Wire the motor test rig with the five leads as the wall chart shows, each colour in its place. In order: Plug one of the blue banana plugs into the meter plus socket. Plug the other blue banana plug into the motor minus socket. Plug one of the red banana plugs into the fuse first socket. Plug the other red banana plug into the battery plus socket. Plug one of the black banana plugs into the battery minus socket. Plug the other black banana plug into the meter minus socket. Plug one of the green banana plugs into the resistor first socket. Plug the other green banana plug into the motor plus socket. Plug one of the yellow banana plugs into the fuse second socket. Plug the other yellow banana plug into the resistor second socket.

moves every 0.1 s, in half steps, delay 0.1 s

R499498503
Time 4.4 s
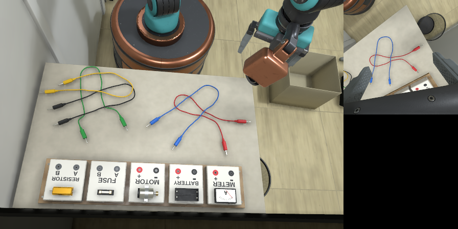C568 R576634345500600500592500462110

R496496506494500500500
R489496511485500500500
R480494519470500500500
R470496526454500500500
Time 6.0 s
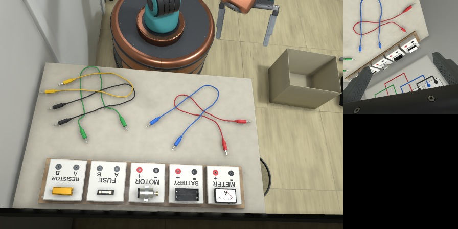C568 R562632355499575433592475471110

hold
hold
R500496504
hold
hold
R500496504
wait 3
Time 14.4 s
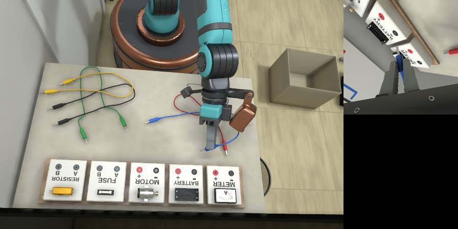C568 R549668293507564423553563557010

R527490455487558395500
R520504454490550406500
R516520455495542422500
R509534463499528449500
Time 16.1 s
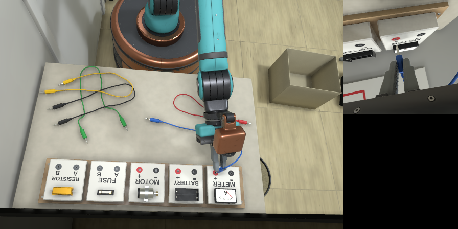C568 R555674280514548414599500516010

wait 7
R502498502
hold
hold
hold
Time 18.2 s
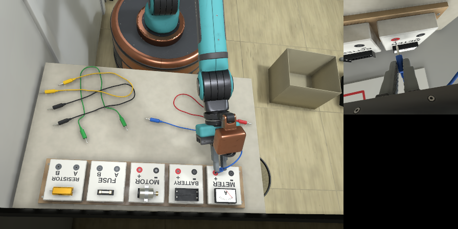C568 R555675279514548414599500516010

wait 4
R499498504
hold
R501498504
hold
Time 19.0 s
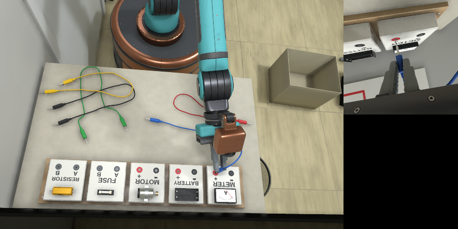C568 R555674280514548414599500516010

hold
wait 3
R498502502500502500500
R498508502
R500512502
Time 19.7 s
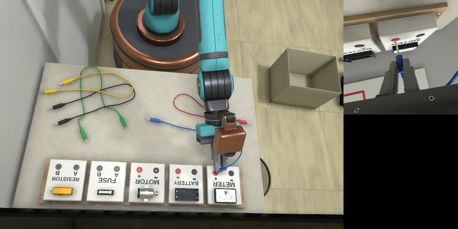C568 R555675280514548414599500516010

R502512502500500500500
R502512502
R500512502
R500516502
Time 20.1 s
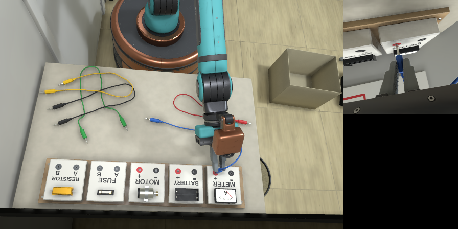C568 R555677280514548414599500516010

R500518502500502500500
R500520502502502500500
R500522502
R500522502
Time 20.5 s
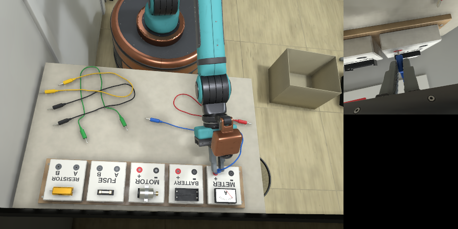C568 R555680279514548414599499516010

R500520502504500501500
hold
hold
hold
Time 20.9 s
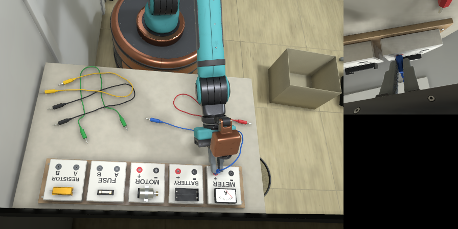C568 R555682279514548413599499515010

R500504502502500500500
R499496504500498500500
R499494504
hold
hold
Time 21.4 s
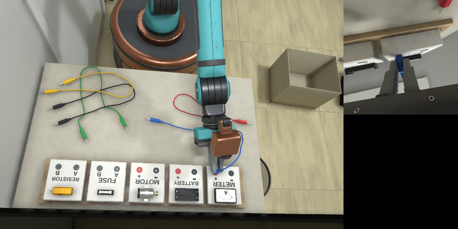C568 R555682279514548413599500515010

hold
hold
hold
R499494504500500500516
hold
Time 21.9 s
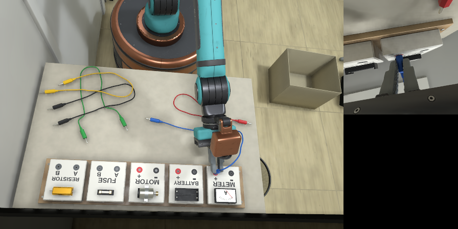C568 R555682279514548413599500516010

hold
hold
R499490508
R495478521498500500500
R487462542498496510500
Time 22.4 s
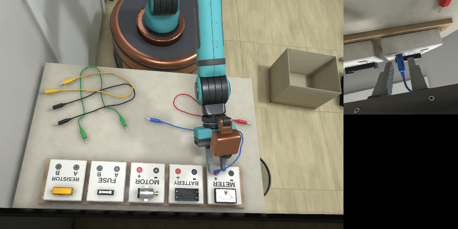C568 R555681280514548414599500516026

R476450561502488527500
R466446573506476548500
R459446578512464565500
R453452580517456578500
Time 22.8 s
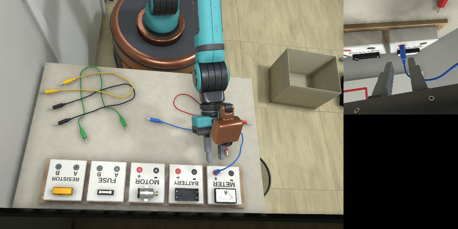C568 R552675288513550415597511522026

R448458581523450588500
R444464579525446591500
R443470579529444593500
R443476575534442593500
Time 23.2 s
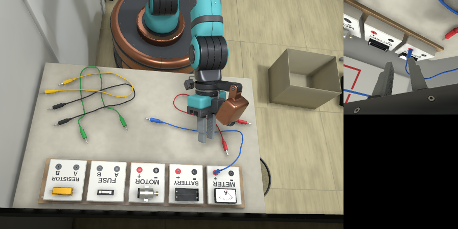C568 R544668301508564424573549549026

R441482573539442590500
R442486569542440588500
R442488567547440586500
R443494565554440583500
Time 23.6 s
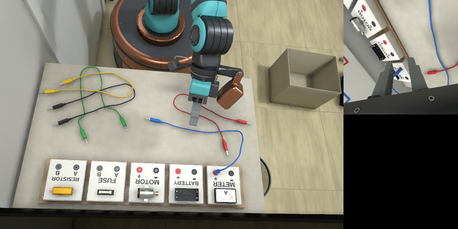C568 R535665313493579439521561576026

R445502563559440580500
R449508556560444573500
R458516548560450563500
R466520537552462550500
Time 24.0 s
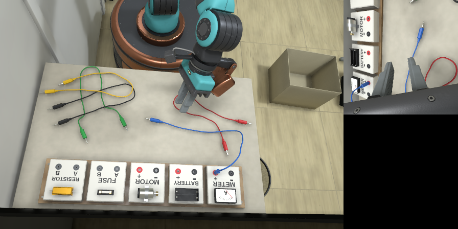C568 R526665323473587459469533589026

R474528528538476533500
R483530518523490517500
R491522511
hold
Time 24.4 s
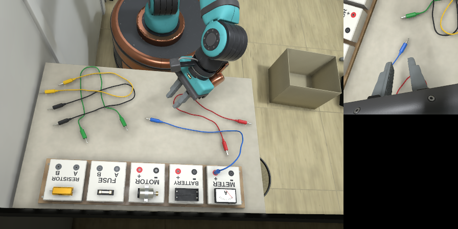C568 R521670328459587474449502586026

hold
hold
R495510497500516500500
R489524491500534500500
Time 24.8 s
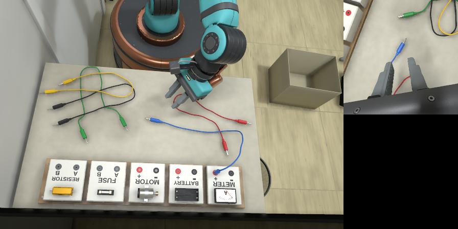C568 R521671328458587475449500586026

R482540483500554500500
R479548479500566500500
R478554478500572500500
R477556479500574500500
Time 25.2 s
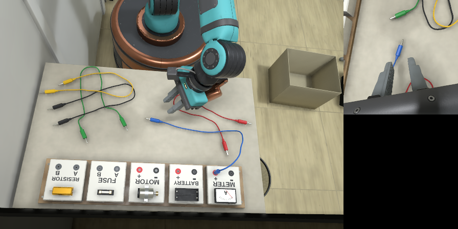C568 R519677326454588487472500596026

R475560481500568500500
R473558484500560500500
R476552493500540500500
R478544500
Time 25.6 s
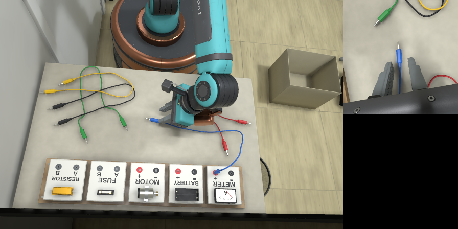C568 R515687322452588506511500599026

R481532505
R485524505
R491514504
R495506503500500500474
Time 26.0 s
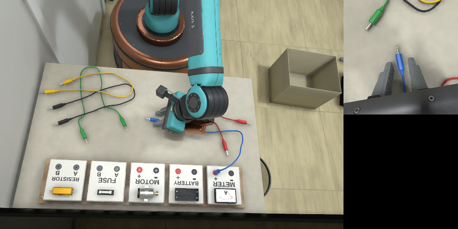C568 R511693322453588510521500598026

hold
hold
hold
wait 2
R499478506496500501500
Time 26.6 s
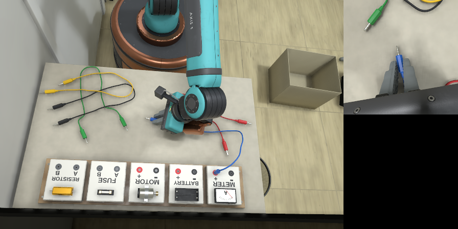C568 R511694322453588510521500598010

R499456513492500500500
R500418518485498499500
R502388518479500496500
R501362506464504493500
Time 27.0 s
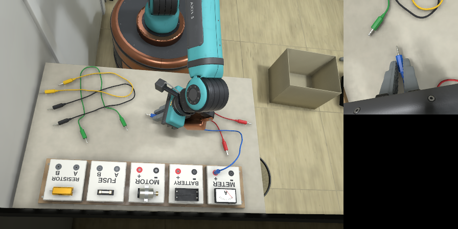C568 R511687324453588506520504598010

R502352489450510486500
R502368471431522474500
R502392454417532460500
R500422442411542448500
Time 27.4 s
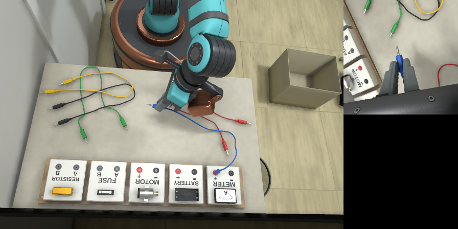C568 R512665321461590483530530591010

R500444432409548440500
R501468426412552432500
R500484420415552427500
R499500415421552421500
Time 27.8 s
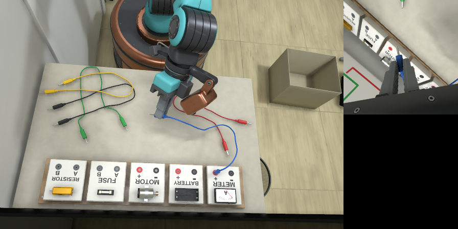C568 R512656310481582447565552556010

R499514410426552418500
R498532407432552413500
R498548406438548415500
R496564411453540429500
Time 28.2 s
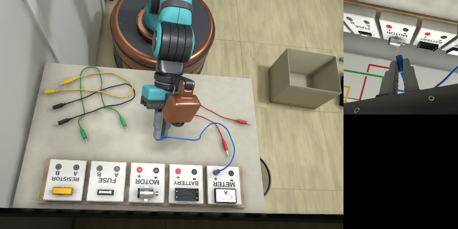C568 R512659295494560420595528514010

R494572423469528448500
R496572444485516469500
R498560466496508486500
R500538484
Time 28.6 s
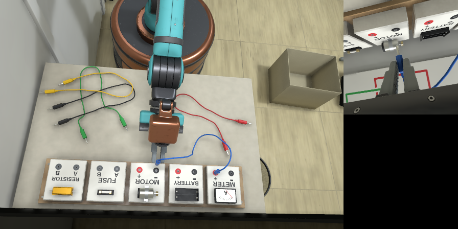C568 R511670282496547412600501496010

hold
hold
hold
hold
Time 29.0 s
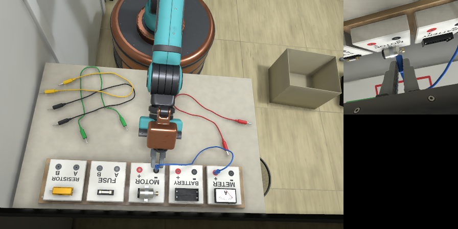C568 R511674281496548412600500496010

hold
R502506502
R504514500500500500500
R504520500
R502520500
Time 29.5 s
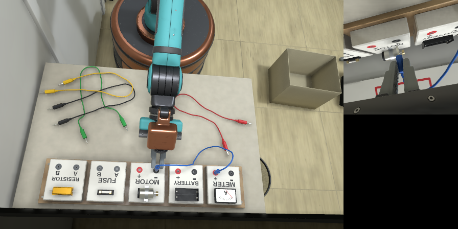C568 R512676281496548412600500496010

R500518502
R500518502
R500520502502500500500
R500524502
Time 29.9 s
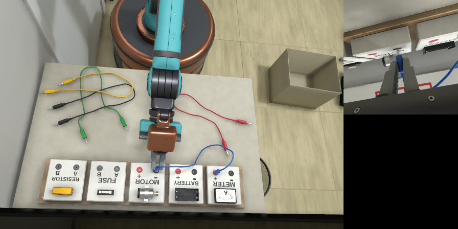C568 R512679281496548412600500496010

R500524502504500500500
R502524502
hold
hold
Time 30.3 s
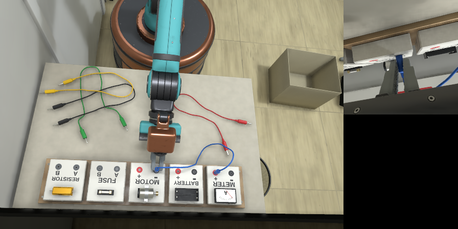C568 R512682281496548412600500496010

R502514500
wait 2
R502506502504500500500
R502498502502500500500
R502496502
hold
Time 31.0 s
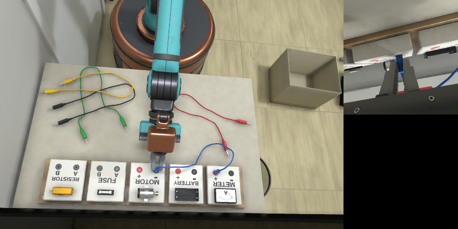C568 R512682281496548412600500496010

hold
hold
R502496502500500500515
hold
hold
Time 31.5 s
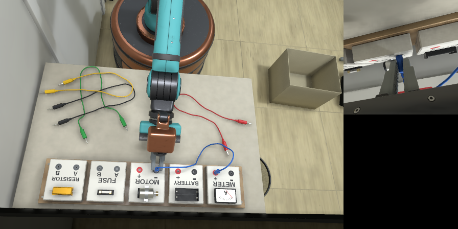C568 R512682281496548412600500496010

hold
R502488510
R507474524498500500500
R520456539500492508500
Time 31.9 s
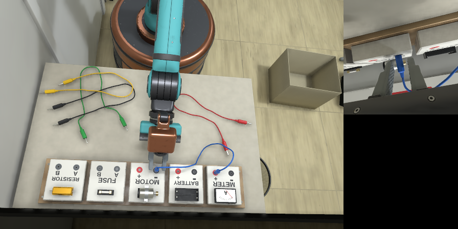C568 R512682281496548412600500496025

R540442553507480526500
R562438560519464545500
R580440560528450564500
R595448557536440576500
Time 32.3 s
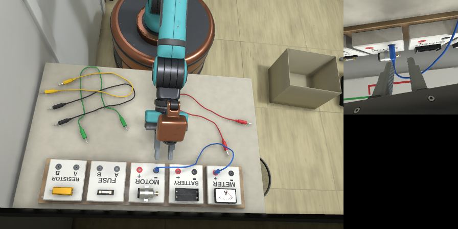C568 R517674288499551414599512505025

R601456554539434582500
R603464548541430582500
R605470545543428583500
R605476542544428580500
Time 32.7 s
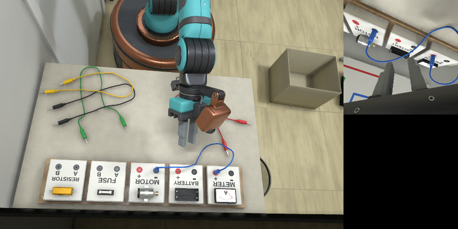C568 R533667296500568426577547544025

R605482540545428581500
R604488538547426578500
R603492534550426578500
R602500530554428577500
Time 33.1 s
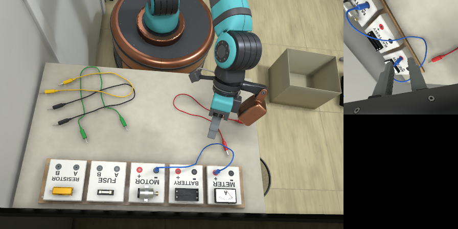C568 R550664303492582444526556579025

R600506530556430576500
R593514526557436571500
R581522524555444564500
R563528518545458550500
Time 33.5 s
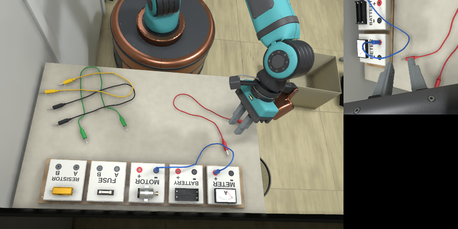C568 R566665307473589463471529591025

R546536513530474530500
R529532510517486515500
R513522505
R505508503
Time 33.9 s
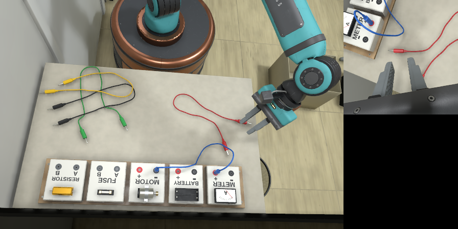C568 R575670310459587475450501587025

hold
hold
hold
R493500503504490498500
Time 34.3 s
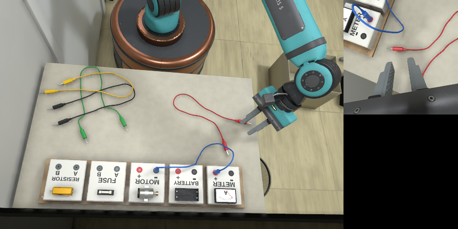C568 R576672310458587475449500586025

R489504503506476494500
R482506503510458492500
R479510503509440489500
R476512502508422489500
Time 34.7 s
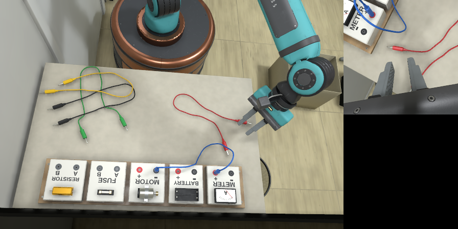C568 R574673310465590473437498578025

R476514503505408488500
R474516501498400491500
R476518499491400497500
R476520500485410501500
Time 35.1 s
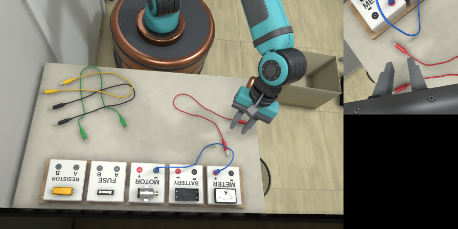C568 R570676310487592463407502537025

R477520501482422503500
R482522501487444504500
R484520503490462505500
R490514502
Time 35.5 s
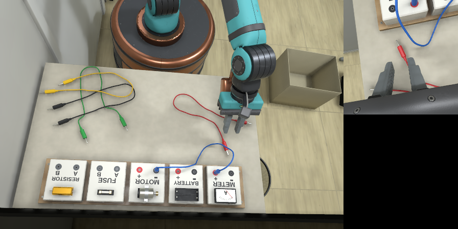C568 R567680309503588453400501495025

hold
hold
hold
hold
R500510496
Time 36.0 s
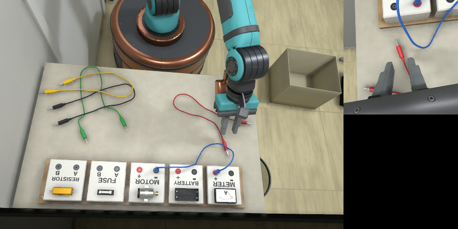C568 R566681309505588452401500490025

R501524488500498500500
R502540478
R503548474
R503546474
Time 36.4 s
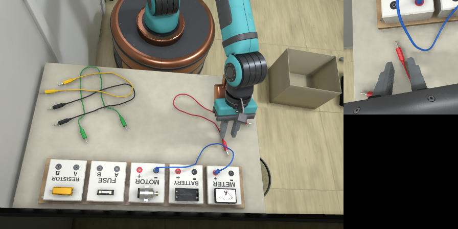C568 R566686307506588452401500489025

R503542478
R500532482
R499522488
R501512494
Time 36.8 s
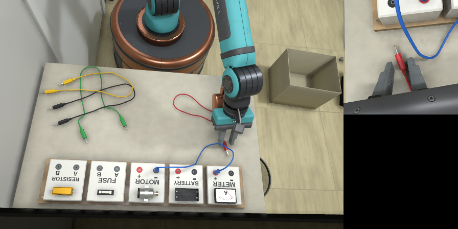C568 R567693303506588452401500489025

R500506498
R500500500
hold
R500496502500500500475
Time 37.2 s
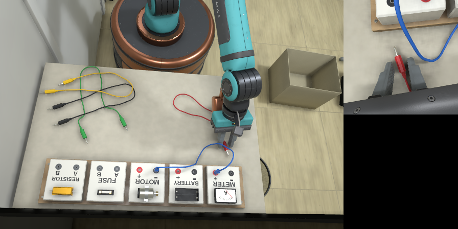C568 R567695302506588452401500489025

R500496502
hold
hold
hold
hold
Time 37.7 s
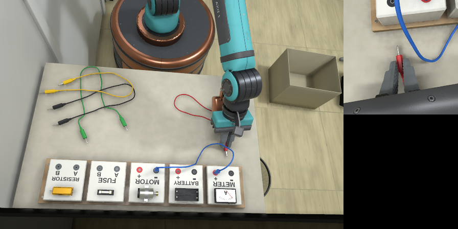C568 R567695302505588452401500489010

R495478509496500500500
R488458515494502497500
R469434527491510493500
R448422532487522486500
R424416534485544472500
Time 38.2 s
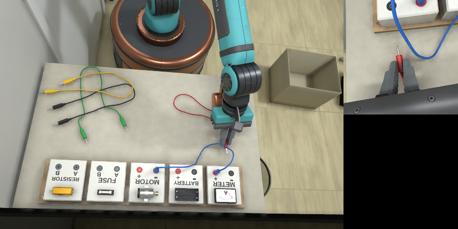C568 R565690304506586450400501490010

R407420534483562459500
R396428529482576448500
R390438525483584443500
R387446518484586438500
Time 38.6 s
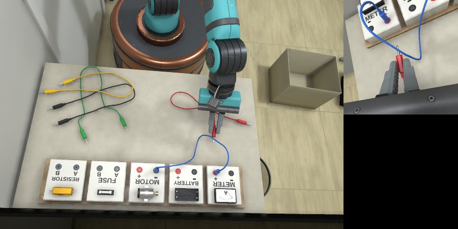C568 R552677309506580441404521519010

R389454513483586436500
R390458506482586433500
R391462502481584431500
R394468498480584429500
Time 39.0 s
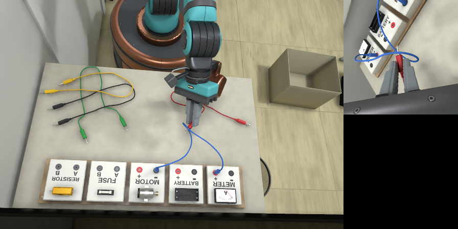C568 R534669311502573432437554556010

R395472492480582427500
R399476487479580424500
R403480482477578421500
R406484476477576420500
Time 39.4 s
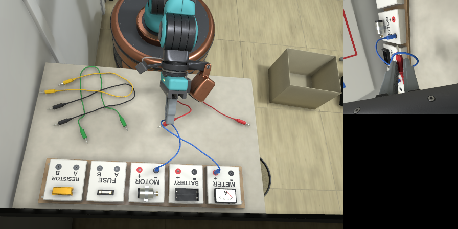C568 R517665309497565424495576565010

R410488470476576419500
R416492463476574417500
R418496457473570414500
R424500451473568413500
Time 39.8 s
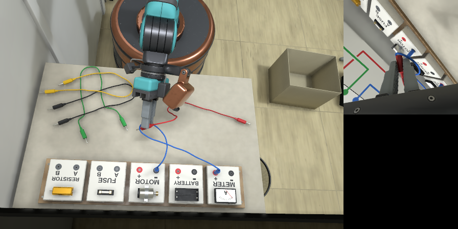C568 R502663304491558419555571544010

R430506444472566412500
R439512439471562412500
R446520434472558415500
R455530430477546430500
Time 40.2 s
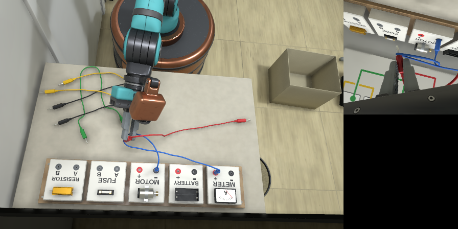C568 R490664295487550415593536507010

R463538431485534448500
R475544444493520468500
R487544461500510484500
R495528481
